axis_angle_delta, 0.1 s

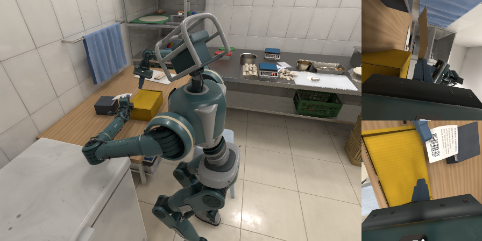R 504 -269 150, 19 29 -94, 95 19 25, 0. L 521 -155 128, 44 -90 4, -2 4 100, 0. Base. Camera -225 709 753, 34 -73 -59, -91 -41 -2

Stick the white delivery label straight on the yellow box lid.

right position: 0.0 0.0 0.0; rotation: 0.03 -0.81 -0.58 0.1
left position: -4.6 -1.6 0.3; rotation: 0.91 -0.39 -0.14 4.0
base: 0.0 0.0 0.0
